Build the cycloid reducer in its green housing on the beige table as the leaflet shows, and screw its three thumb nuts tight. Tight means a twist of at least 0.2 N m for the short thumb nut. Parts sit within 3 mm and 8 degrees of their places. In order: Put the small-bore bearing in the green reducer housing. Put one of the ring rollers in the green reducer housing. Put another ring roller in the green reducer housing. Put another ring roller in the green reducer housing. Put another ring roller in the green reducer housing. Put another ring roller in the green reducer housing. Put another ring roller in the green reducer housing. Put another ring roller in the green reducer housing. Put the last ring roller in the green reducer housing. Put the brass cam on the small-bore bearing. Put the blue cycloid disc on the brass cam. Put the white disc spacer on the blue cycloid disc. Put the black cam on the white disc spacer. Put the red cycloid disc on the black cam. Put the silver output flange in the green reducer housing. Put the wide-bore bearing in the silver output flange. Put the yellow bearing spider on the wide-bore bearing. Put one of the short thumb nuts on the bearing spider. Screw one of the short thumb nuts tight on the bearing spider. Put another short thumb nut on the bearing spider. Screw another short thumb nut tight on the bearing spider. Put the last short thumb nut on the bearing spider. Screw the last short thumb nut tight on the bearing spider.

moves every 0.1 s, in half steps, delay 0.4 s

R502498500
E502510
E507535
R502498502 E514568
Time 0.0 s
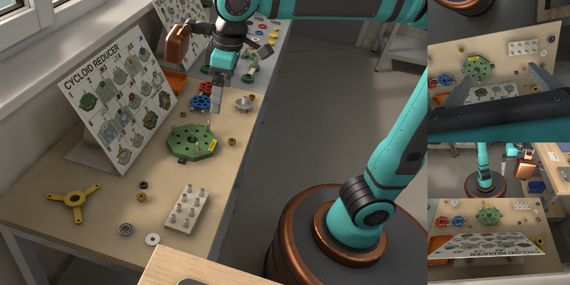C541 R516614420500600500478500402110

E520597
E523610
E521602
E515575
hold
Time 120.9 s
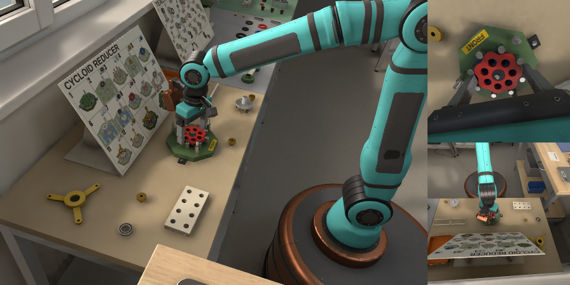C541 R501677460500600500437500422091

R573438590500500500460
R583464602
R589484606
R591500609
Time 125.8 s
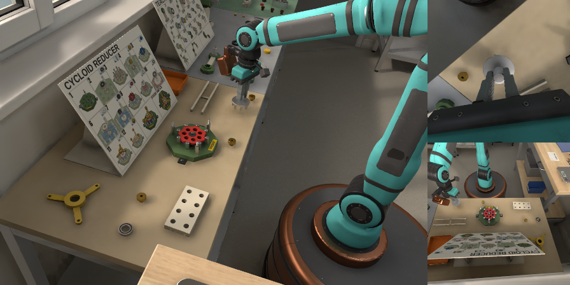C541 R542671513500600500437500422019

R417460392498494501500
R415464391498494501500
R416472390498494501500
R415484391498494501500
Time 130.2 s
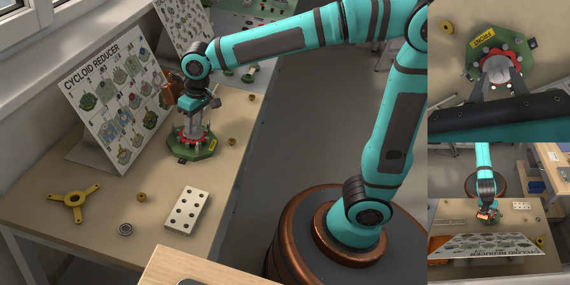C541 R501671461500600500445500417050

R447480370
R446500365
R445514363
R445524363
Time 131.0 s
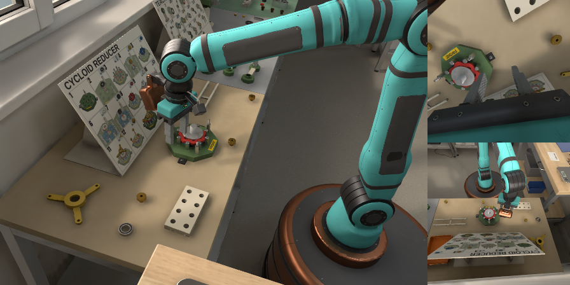C541 R489659432500600500445501417050

R448548371
R448552371
R450554377
R454554387
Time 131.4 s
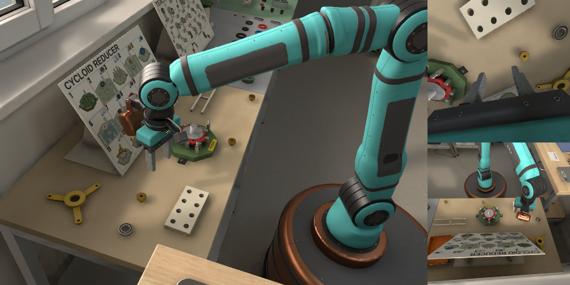C541 R480665411500600501445501417050

R461548406
R471540428
R482528452
R491516475
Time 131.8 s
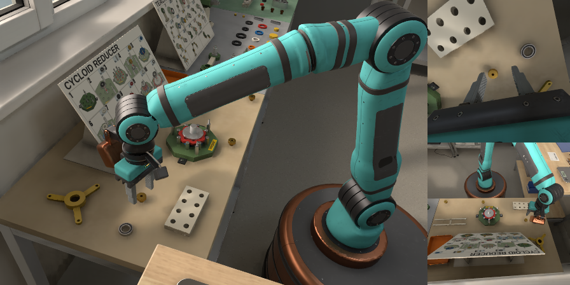C541 R471673390500600500445501417050

hold
hold
hold
R503508501
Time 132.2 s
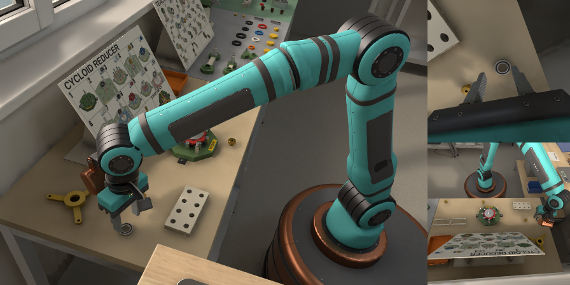C541 R466681376500600500445500417050

R503518501
R503526501
R501522502
R501514502
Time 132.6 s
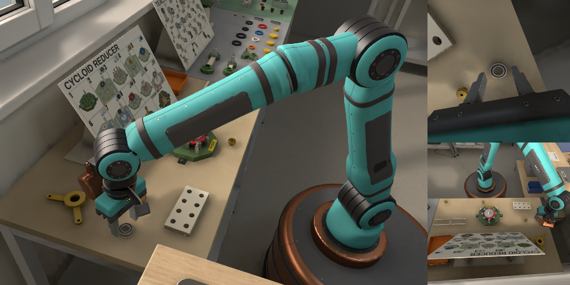C541 R465682375500600500445500417050

hold
hold
R503498501500502500460
R503498501500502500460
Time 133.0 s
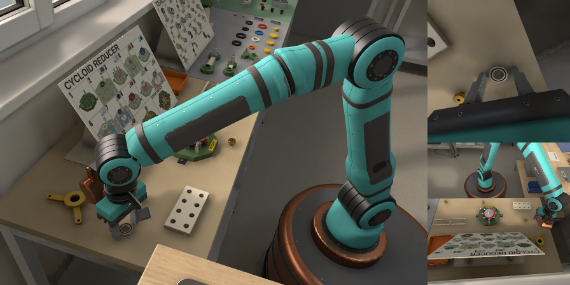C541 R465686375500600500445500417050

R503498501500500500462
hold
hold
hold
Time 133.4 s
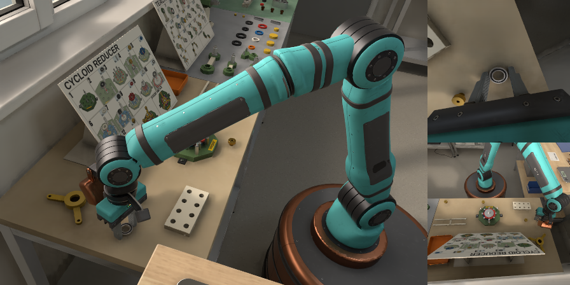C541 R465686375500600500444500417034

R506484513
R512470528
R524456558
R538452585
R548452608
R552456622
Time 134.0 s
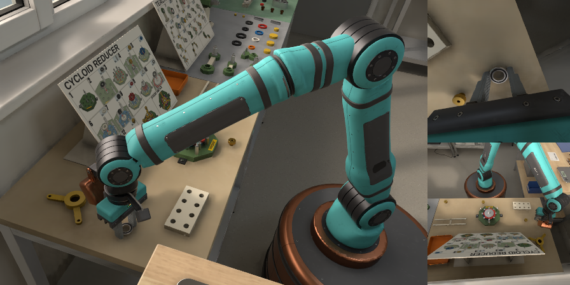C541 R465686376500600500445500417034

R554458628
R555460629
R558462630
R558464630
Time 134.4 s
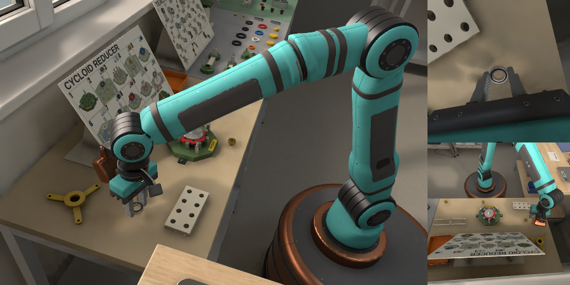C541 R471679389500600499445499417034

R557466633
R557466633
R557468633
R557470633
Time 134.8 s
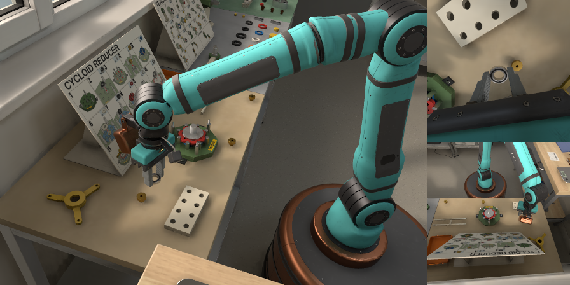C541 R480673409500600499444499417034

R557474633
R556478631
R552482621
R547488606
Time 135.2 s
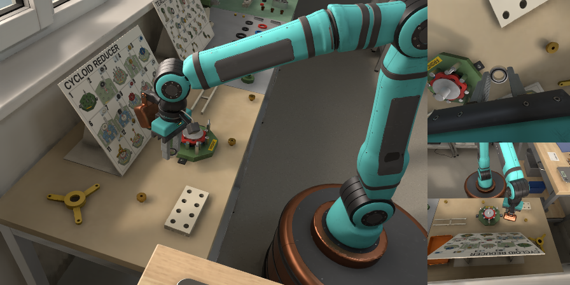C541 R489668431500600499444499417034

R537498584
R528506560
R516506535
hold
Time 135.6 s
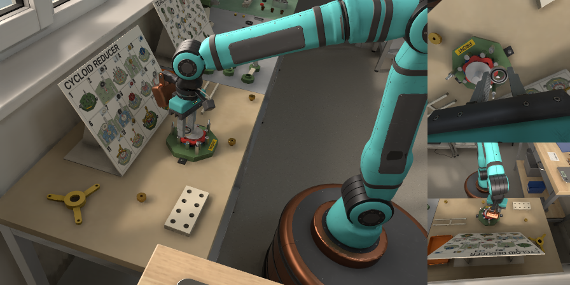C541 R497665451500600499444499417034

R503500505
hold
hold
hold
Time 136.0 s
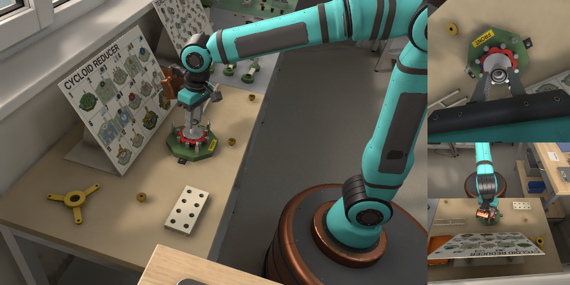C541 R501665460500600499445500417034

R503498501
R503502501
R503506501
R503510501
R501512502
R501512502
